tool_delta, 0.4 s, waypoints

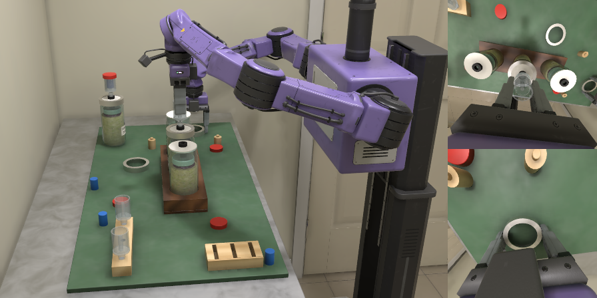R -97 707 1772, 0 100 0, -99 0 -13, 74. L -112 501 1409, 0 100 0, -12 0 99, 35. Base. Camera 735, 0 40 92, 100 -1 0

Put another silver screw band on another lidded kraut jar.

R500501500500500500490 L500500518500500500465 B500500500
